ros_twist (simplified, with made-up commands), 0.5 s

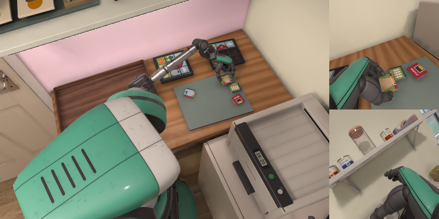R 518 -148 378, 60 79 -15, 79 -56 26, 96, tips 15 -12 123, 21 106 124, 4 106 125, -13 107 122, -28 104 102. L 406 571 53, 11 -43 -90, -97 -26 0, 27, tips 15 -16 124, 15 -74 125, 7 -43 64, -10 -41 57, -21 -41 52. Base. Camera 152 -181 1096, -4 50 -87, 100 -4 -7

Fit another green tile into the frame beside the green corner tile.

right_twist: {linear: {x: 0.000, y: 0.000, z: 0.000}, angular: {x: 0.00, y: 0.00, z: 0.00}}
right_gripper: {position: 0.096}
right_thumb: {thumb_x: 0.000, thumb_y: 0.000, thumb_z: 0.000}
right_index: {index_x: 0.000, index_y: 0.000, index_z: 0.000}
right_middle: {middle_x: 0.000, middle_y: 0.000, middle_z: 0.000}
right_ring: {ring_x: 0.000, ring_y: 0.000, ring_z: 0.000}
right_little: {little_x: 0.000, little_y: 0.000, little_z: 0.000}
left_twist: {linear: {x: -0.042, y: -0.070, z: 0.000}, angular: {x: 0.01, y: 0.00, z: 0.68}}
left_gripper: {position: 0.013}
left_thumb: {thumb_x: 0.000, thumb_y: 0.000, thumb_z: 0.000}
left_index: {index_x: 0.000, index_y: 0.000, index_z: 0.000}
left_middle: {middle_x: 0.000, middle_y: -0.002, middle_z: -0.001}
left_ring: {ring_x: -0.002, ring_y: -0.002, ring_z: -0.001}
left_little: {little_x: 0.000, little_y: 0.000, little_z: 0.000}
cmd_vel: {linear: {x: 0.000, y: 0.000}, angular: {z: 0.000}}
